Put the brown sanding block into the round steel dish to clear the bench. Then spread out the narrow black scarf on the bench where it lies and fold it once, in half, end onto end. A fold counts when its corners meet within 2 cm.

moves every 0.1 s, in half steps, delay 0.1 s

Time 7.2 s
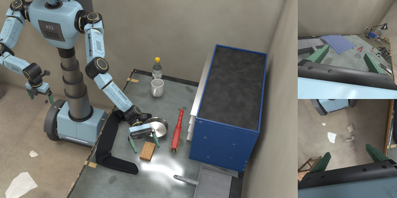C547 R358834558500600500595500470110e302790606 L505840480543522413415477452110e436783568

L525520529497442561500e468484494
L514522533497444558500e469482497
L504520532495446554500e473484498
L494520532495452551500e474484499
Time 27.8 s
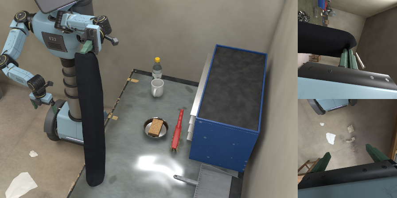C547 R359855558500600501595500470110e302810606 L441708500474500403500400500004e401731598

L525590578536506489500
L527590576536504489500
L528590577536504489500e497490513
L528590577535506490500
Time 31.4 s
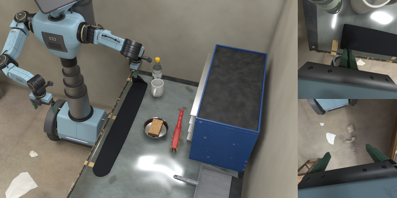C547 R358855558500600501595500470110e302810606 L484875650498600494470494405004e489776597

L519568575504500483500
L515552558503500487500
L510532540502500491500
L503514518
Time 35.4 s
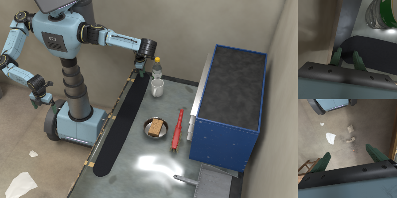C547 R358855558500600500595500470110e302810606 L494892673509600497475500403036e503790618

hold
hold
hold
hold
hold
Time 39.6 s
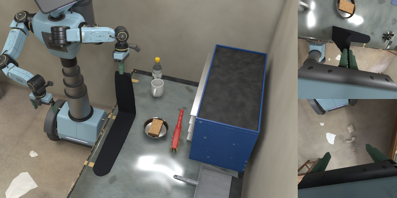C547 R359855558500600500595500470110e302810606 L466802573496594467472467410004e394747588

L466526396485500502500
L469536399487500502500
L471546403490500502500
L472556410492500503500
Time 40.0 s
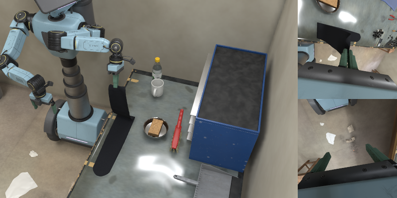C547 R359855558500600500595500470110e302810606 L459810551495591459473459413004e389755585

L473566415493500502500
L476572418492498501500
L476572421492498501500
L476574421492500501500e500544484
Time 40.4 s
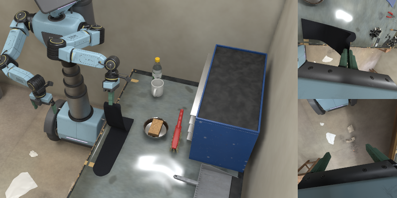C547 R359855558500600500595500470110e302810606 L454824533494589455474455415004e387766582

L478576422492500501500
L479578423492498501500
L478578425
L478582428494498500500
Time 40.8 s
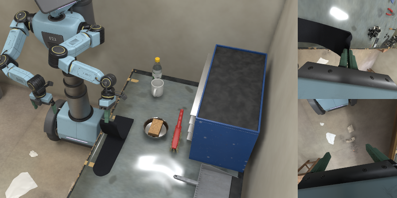C547 R359855558500600500595500470110e302810606 L448840517493587451475451416004e388776578

L481586433
L484588436497498497500
L484590439
L485590442
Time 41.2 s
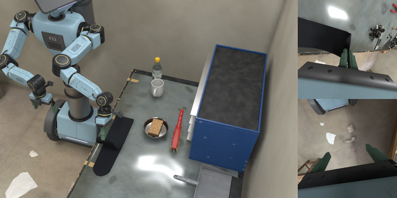C547 R359855558500600500595500470110e302810606 L444859503494586450475450417004e392789575

L486586448
L491578455
L493566462
L495552472
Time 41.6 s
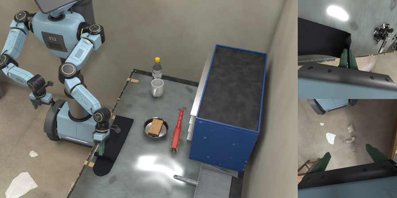C547 R359855558500600500595500470110e302810606 L441876493494586450475450417004e398800573

L499530486
L503512497
L503500500
hold
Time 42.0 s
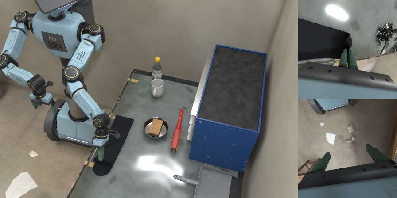C547 R358855558500600500595500470110e302810606 L441880491495586449475450417004e400803573

hold
L501518498498502499500
L501536496
L501544496498502499500
L501538496498504499500
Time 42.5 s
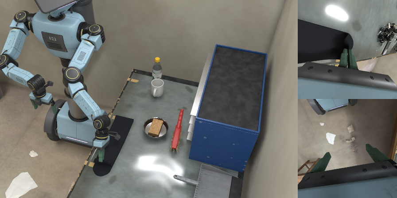C547 R359855558500600500595500470110e302810606 L441885491495586449474450418004e402807573

L500524500
L500508500
hold
hold
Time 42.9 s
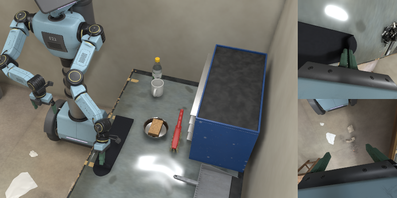C547 R359855558500600500595500470110e302810606 L441889491495586449472450418004e404809573

L499492502502500501514
L499486502502498501534
L499484502
L499488502500500500536
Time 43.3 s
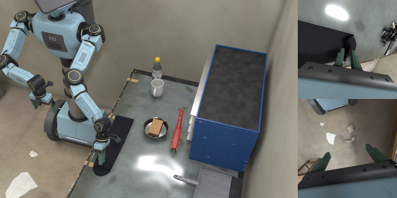C547 R358855558500600500595500470110e302810606 L441887491494586450473450418034e403807573

L500490500
L501492498500500500527
L500494500
hold
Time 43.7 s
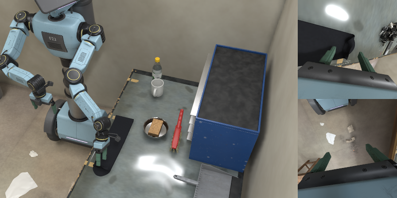C547 R359855558500600500595500470110e302810606 L441885491494586449473450418076e402806573

hold
L500500497500500500488
L493502478496500502500
L486498456489500504477
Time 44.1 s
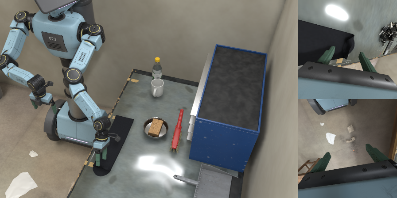C547 R359855558500600500595500470110e302810606 L440885489494586449473449418064e403807572

L482482447483500507500
L484458454482500506500
L495432485492500503500e485458495
L506414518504500498500e466438500
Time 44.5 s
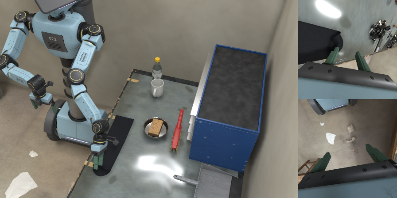C547 R359855557500600501595500470110e302810606 L437877481491580440475440424053e405804571

L516410546517500493500e462428504
L521414564526500491500e462436510
L526418573530500489500e468442509
Re500502500 L527426576533500489500e475448510
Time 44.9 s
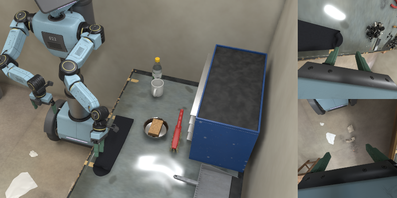C547 R359855558500600501595500470110e302810606 L441858493496589454472455415053e397790573

L523436562528500490500
L516458546521500494500
L510476525511500496500
hold
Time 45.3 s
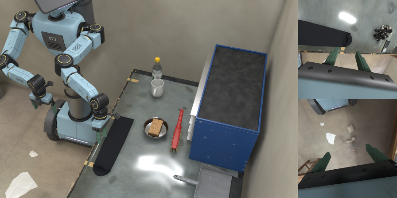C547 R359855558500600501595500470110e302810606 L445848503500594467470469410053e394783574

hold
hold
hold
L497520492500500503500
L493544483499500504500
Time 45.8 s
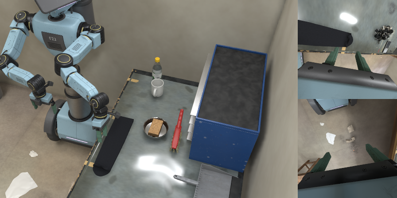C547 R359854558500600500595500470110e302810606 L444849502500595467470469410053e395784574

L490570472498502506500
L486586467498502506500
L485594463496502507500
L486596464495502509500
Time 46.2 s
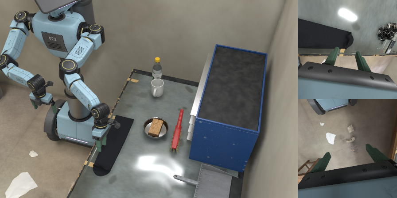C547 R359855558500600500595500470110e302810606 L442866496495594466471466411053e401794571

L488586471495502506500
L491576479497502503500
L493562486
L498550493
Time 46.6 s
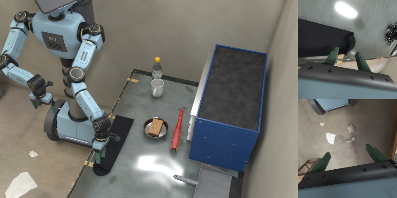C547 R358855558500600500595500470110e302810606 L440883491492593464471464412053e409805570

L498528499
L500510500
hold
hold
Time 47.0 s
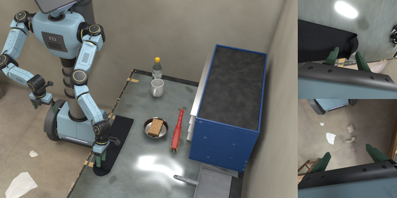C547 R359855558500600500595500470110e302810606 L440887491492593464471463412053e410807571

hold
L501502498497500500500
L500504497
L500510497
L501510498
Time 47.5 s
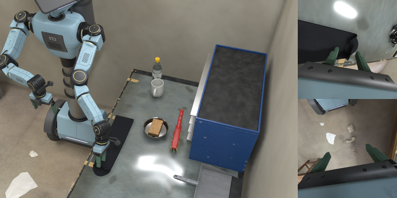C547 R359855558500600500595500470110e302810606 L440888490492593463471462412053e411808571

L502512501
L500512500
L500512500
L500510500
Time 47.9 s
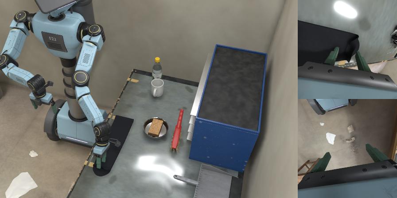C547 R359855558500600500595500470110e302810606 L440890490492593463471462412053e412809571

L498502499
L500500500
hold
hold
hold
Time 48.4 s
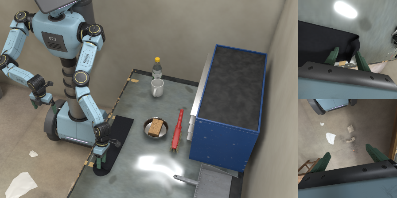C547 R359855558500600500595500470110e302810606 L440890490492593463471462412053e412809571

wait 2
L494500482496500502500
L489498467492500503500
L486498458489500504500
L484496457488500505500
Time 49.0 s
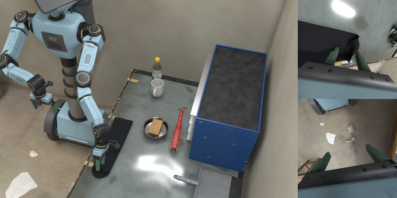C547 R359855558500600500595500470110e302810606 L438890484490591459472458414053e416811570

L484494457488500505500
L489490458485500505500
L490476465485500505500
L494456476488500505500
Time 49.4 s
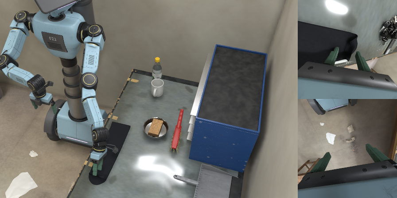C547 R359855558500600500595500470110e302810606 L436887476487586450473448419053e423812570

L498432496
L506418518501500498500
L513416543508498494500
L521422561513496488500
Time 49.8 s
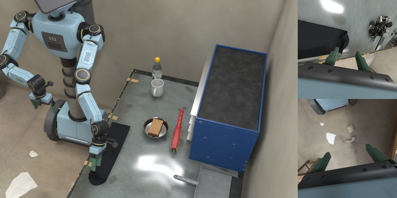C547 R359855558500600501595500470110e303810606 L437871479488585449473448419053e410800569

L522434569516496488500
L520446562515498489500
L513470537511500494500
hold
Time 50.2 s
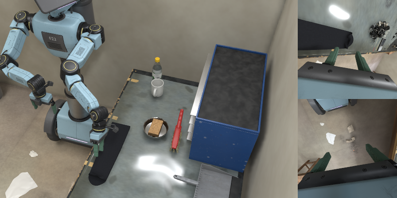C547 R358855558500600500595500470110e303810606 L440860491495590457471458414053e400791572

L503502503
hold
L500504497
L495520485494498500500
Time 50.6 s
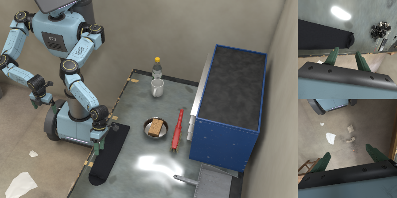C547 R359855558500600500595500470110e302810606 L440860491495591458471459414053e400791572

L491540471487498502500
L484562454482498503500
L482574445478498504500
L484578454480498504500
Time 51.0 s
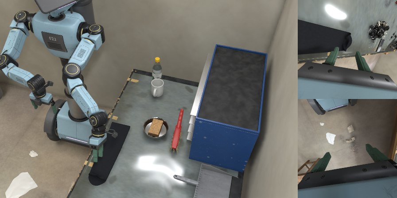C547 R359855558500600500595500470110e302810606 L437872482494585447473448419053e404800571

L489570470487498502500
L493560483
L496550489497500500500
L493528478493500502500
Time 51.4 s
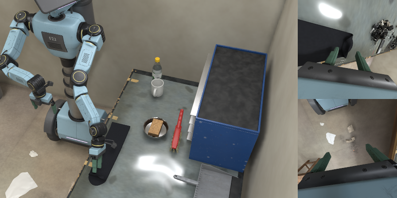C547 R359855558500600500595500470110e302810606 L436886477494582443475443422053e411810571

L487508463486500504500
L485496453482500506500
L484492454482500506500
L487484457482500506500
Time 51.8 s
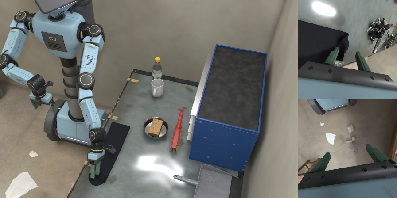C547 R359855558500600500595500470110e302810606 L433886468491574434477434429053e421815571

L487476460482500506500
L495466472485500505500e527496497
L499466492e457470492
L495468503496502502500e434458490
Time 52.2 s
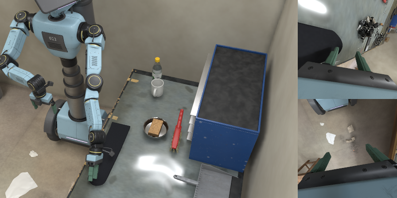C547 R359855558500600500595500470110e302810606 L432880462489567427479426436053e425814571

L496470507496502502500e447462494
L503466508
L510448525504500498500
L513430546511500496500
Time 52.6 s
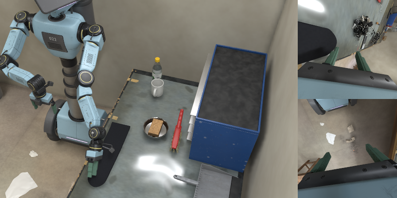C547 R359855557500600501595500470110e302810606 L433872465488567426479426436053e414804569

L517422563522498493500
L525428572532498488500
L524442564530500489500
L519456551525500493500
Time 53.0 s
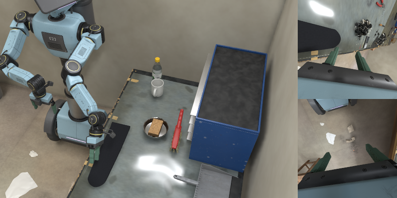C547 R359855558500600501595500470110e303810606 L436857479493579439475440424053e401788571

L512476529515498495500
L505490510
L502498501503500500500
hold
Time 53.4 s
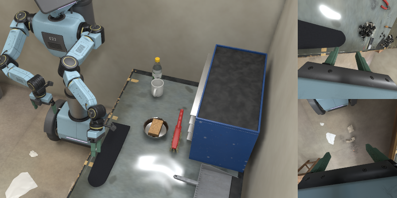C547 R359855558500600501595500470110e302810606 L438853483495583445474446420053e400785572

hold
hold
hold
hold
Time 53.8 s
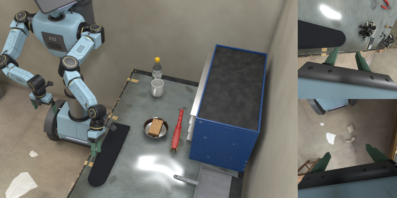C547 R359855558500600500595500470110e302810606 L438853483495584445474446420053e400785572

hold
hold
hold
hold
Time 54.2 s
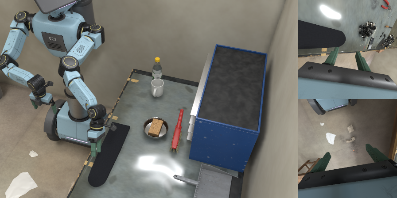C547 R359855558500600500595500470110e302810606 L438853483495584445474446420053e400785572

done
